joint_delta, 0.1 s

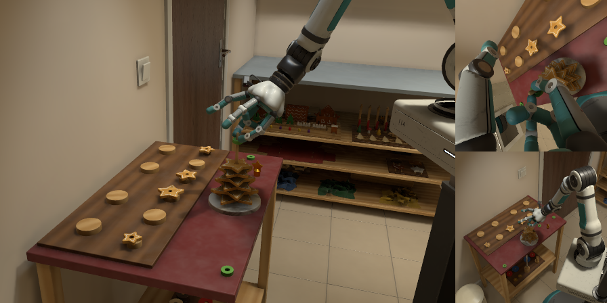R joints 41 21 133 -89 -33 -103, 502 -209 196, 64 16 -76, -73 42 -53, 70, tips 0 -93 146, 14 -6 147, -12 -17 93, -8 13 147, -86 -28 147. Torso joints 793. Base. Camera 684 790 566, -14 -91 -38, -99 14 4

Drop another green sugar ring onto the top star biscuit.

R498542496560498430485i493504496m500500500r505495496l500500500
